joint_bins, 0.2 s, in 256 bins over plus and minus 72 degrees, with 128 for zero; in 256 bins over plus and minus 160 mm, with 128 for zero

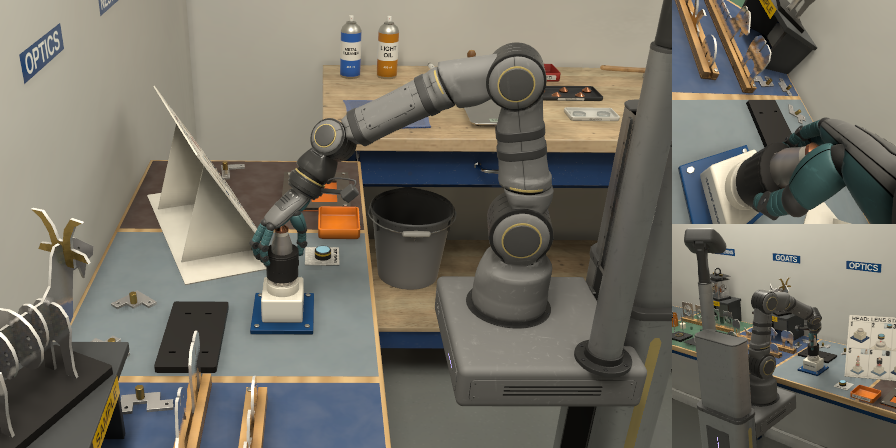R joints 9 1 -2 120 38 35 -65, 463 -3 978, -1 -2 -100, 89 45 -2, 51, tips 13 8 104, 18 72 105, 4 72 105. Torso joints 516. Base. Camera 398 1150 1648, -2 -88 -47, -100 2 1

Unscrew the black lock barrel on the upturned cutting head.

132 145 129 107 126 161 92 116 128 128 128 128 128 128 128 128 128 128 128 128 128
